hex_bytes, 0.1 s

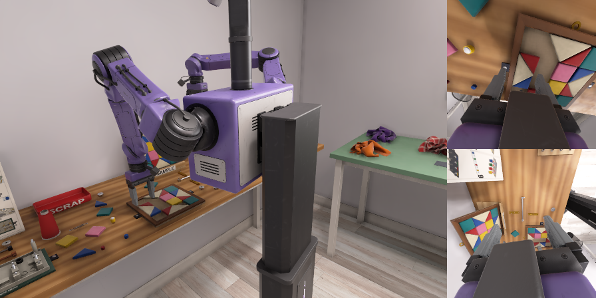R -133 244 1319, 0 100 0, 80 0 -60, 94. L -338 515 940, 0 100 0, 68 0 73, 64. Base. Camera 577, -2 33 94, 100 5 0

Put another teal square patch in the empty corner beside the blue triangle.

80080080080080080000D8C777E75A8028046A5530800800800
